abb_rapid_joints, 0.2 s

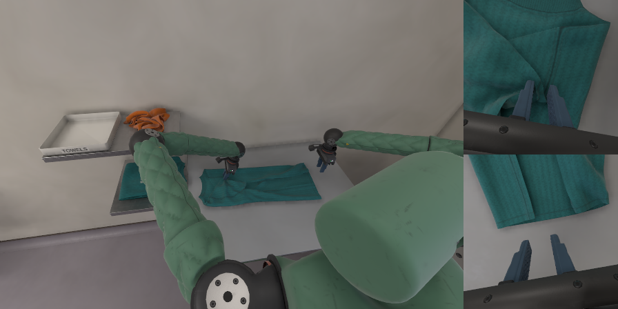R joints 94 58 -109 110 -93 75 -39, 727 -331 137, 0 0 -100, 100 0 0, 30. L joints 95 29 -123 92 84 -75 -26, 812 186 29, 0 31 -95, 100 0 0, 22. Torso joints 740. Base. Camera -29 252 966, 73 -9 -67, -11 -99 2
T_ROB_R: MoveAbsJ [94.4,58.1,-108.6,109.6,-93.4,74.9,-38.5], vmax, fine, tool0;
T_ROB_R: g_MoveTo 30.4;
T_ROB_L: MoveAbsJ [94.7,29.1,-123.1,91.9,84.0,-74.9,-25.5], vmax, fine, tool0;
T_ROB_L: g_MoveTo 21.6;
Set_torso [740.1];
Set_base [0.0,0.0,0.0];

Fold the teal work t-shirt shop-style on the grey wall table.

T_ROB_L: MoveAbsJ [95.2,29.2,-122.6,92.0,84.4,-75.6,-25.8], vmax, fine, tool0;
